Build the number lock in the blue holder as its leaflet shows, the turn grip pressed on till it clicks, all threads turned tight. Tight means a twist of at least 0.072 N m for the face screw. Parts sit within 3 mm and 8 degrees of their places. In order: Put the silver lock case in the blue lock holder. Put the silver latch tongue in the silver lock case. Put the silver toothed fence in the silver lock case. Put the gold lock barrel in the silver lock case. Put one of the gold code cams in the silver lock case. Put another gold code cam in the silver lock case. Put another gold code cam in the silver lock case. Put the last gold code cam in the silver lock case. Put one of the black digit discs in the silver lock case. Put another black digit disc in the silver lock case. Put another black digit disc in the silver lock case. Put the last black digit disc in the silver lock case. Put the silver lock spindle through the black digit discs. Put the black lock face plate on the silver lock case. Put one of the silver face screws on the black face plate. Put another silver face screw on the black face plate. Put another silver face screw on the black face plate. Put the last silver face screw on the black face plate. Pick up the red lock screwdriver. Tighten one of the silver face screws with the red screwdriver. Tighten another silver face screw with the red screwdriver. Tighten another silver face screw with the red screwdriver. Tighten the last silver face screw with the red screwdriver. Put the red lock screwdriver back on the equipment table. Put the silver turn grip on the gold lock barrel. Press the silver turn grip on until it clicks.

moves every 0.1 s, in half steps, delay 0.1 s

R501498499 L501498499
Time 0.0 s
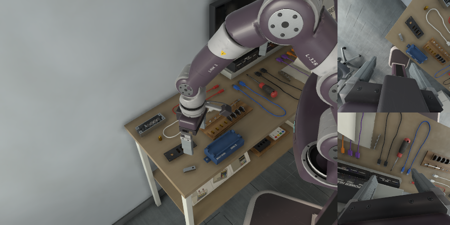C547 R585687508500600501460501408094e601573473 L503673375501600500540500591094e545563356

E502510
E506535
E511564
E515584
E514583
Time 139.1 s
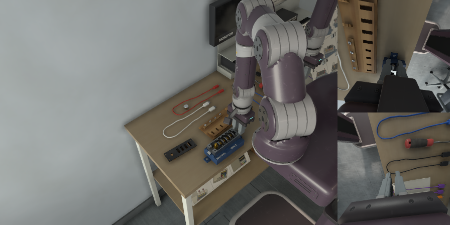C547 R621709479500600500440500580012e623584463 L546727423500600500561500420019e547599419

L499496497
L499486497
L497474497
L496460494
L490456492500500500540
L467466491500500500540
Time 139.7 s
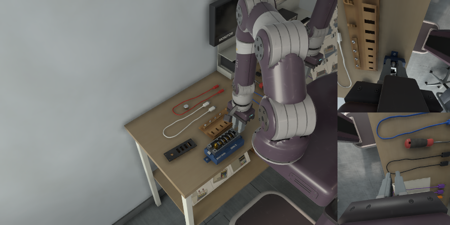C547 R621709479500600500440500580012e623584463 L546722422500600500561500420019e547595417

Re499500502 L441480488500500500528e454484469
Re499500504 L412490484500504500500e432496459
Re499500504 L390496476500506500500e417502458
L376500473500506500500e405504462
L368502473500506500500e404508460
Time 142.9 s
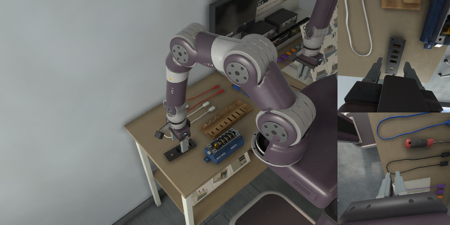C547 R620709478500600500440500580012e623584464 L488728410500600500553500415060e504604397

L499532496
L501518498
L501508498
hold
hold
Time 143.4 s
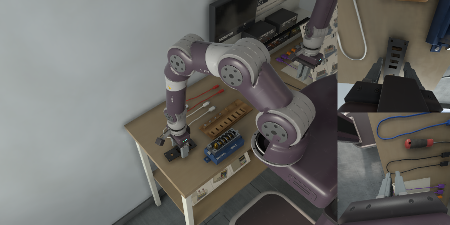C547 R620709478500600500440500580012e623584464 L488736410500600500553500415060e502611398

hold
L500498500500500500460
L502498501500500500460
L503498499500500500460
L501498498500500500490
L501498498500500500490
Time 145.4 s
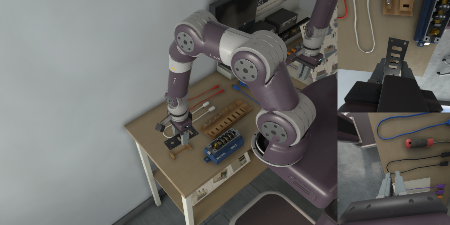C547 R620709478500600500440500580012e623584464 L492716411499600500554500416045e509592396

L620492525501490498500
L619502525501492498500
L603510519501494498500
L574518513
L542522506501498498500
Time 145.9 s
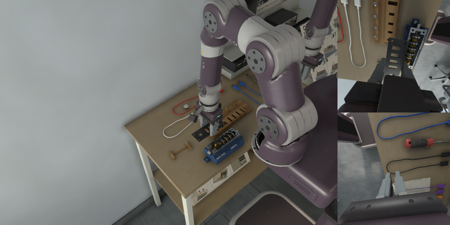C547 R621709479500600500440500580012e623584464 L519714417499600500560500420045e527589404

L519518500
L507510498
hold
L501500498
hold
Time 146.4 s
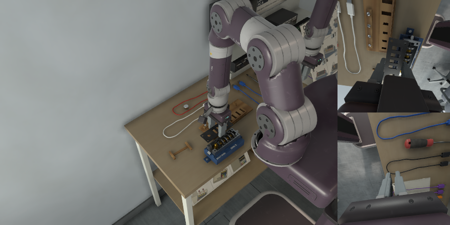C547 R621709479500600500440500580012e623584464 L525718418500600500560500420045e530592407

hold
hold
hold
hold
L499500497
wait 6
L505498491
L512500483
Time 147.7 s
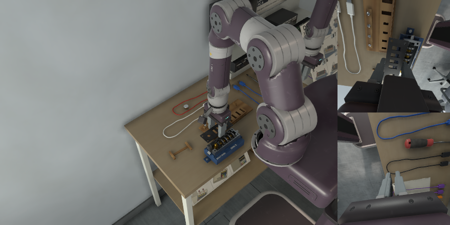C547 R621709479500600500440500580012e623584464 L525718418500600500560500420045e530592407

L520502473
L525504464
L522506467
L517508476500500500500e506508500
L509508486e499506510
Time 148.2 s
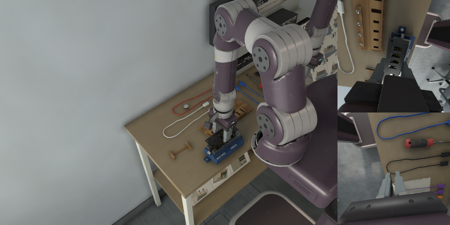C547 R621709479500600500440500580012e623584464 L529719412500600500560500420045e533592404

Re499500497 Le495504513
L501502498
hold
hold
hold
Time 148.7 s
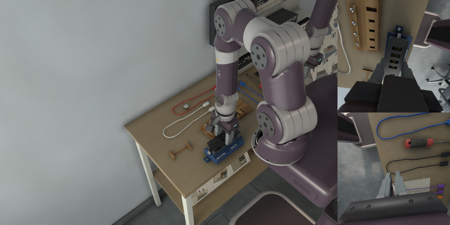C547 R620709479500600500440500580012e623584464 L531721410500600500560500420045e533593406

hold
hold
hold
hold
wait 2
L499502497
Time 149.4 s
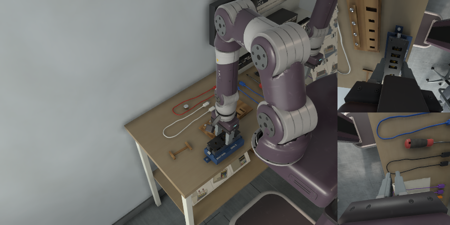C547 R621709479500600500440500580012e623584464 L531721410500600500560500420045e533593406

L499504497e495506509
Re499500502 L501506498e493508513
L501508498
L501508498
L501506498
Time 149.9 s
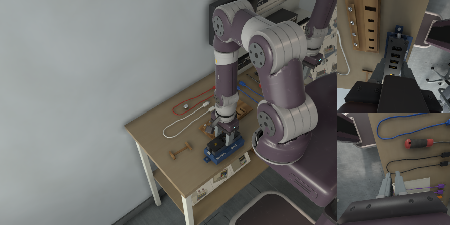C547 R620709479500600500440500580012e623584465 L530722410500600500560500420045e532595408

L501508498
hold
L501498498
hold
hold
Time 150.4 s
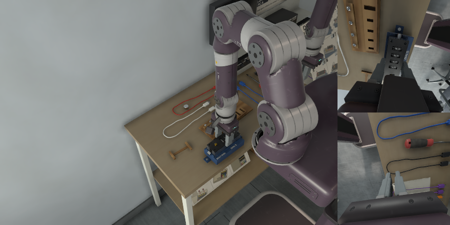C547 R621709479500600500440500580012e623584465 L530724410500600500560500420045e532596408

hold
hold
hold
L499500497500500500510
hold
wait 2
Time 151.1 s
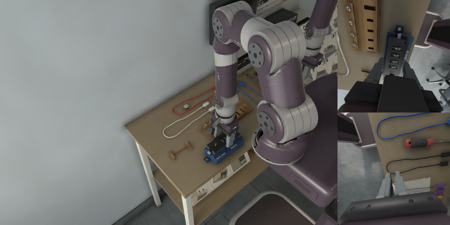C547 R621709479500600500440500580012e623584465 L530724410500600500560500420055e532596408

L501498498
L501488498
L501478498
L497472503500494500500
Re501500498 L491472514500484500462e496474501
L486478523500480500500
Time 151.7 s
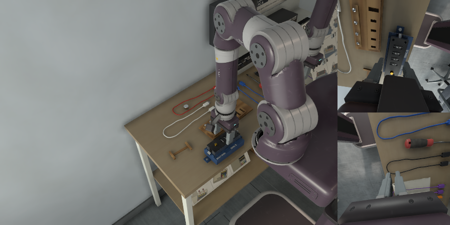C547 R621709479500600500440500580012e623584465 L530719411500600500563500422055e532593407

L481488531500480500500
L481496529500474500500
L484496526500464500500
L484498526500450500500
L482498534502440501500e492506512
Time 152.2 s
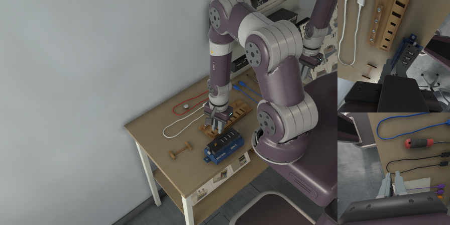C547 R620709479500600500440500580012e623584464 L525717419500600500581500442017e530590410

L478500539502434501500e495508507
L475500542500432500500e495512507
Re500498506 L475504542500432500500
L476506538500436500500
L481508529500444500500
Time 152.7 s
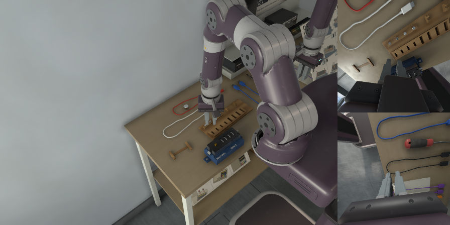C547 R621708479500600500440500580012e623584464 L519718430500600500600500500017e528593413

L486510523502454501500
L485516524502458501500
L483526530502458501500
L484540526502456501500
L490548518502454501500
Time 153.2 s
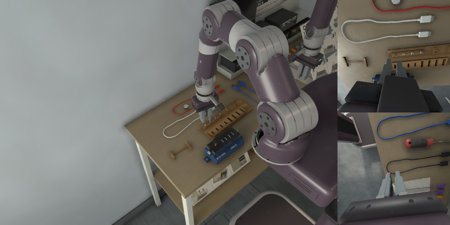C547 R621709478500600500440500580012e623584464 L515723438500600500591500542017e525599416

L495542509502462501500
L497528501502474501500
L501514498500486500500
L501506498500494500500
hold
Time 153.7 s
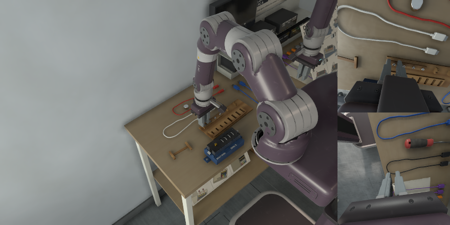C547 R621709479500600500440500580012e623584464 L514732440500600499577501564017e524608419

hold
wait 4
L503500497
L505502498
L505506498
L503508499
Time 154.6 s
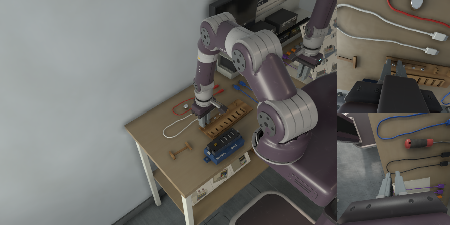C547 R621709479500600500440500580012e623584464 L514733440500600500577500564017e524609420

L501506498
L501504498
hold
hold
L499498497500500500482
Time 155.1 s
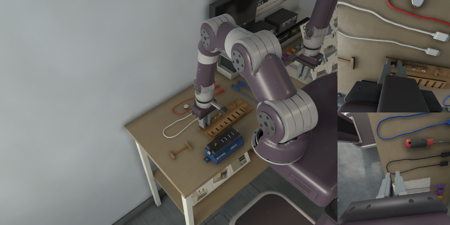C547 R621709479500600500440500580012e623584464 L514734440500600500577500564017e524610420

hold
hold
hold
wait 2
L501488496503500499506
L501474496
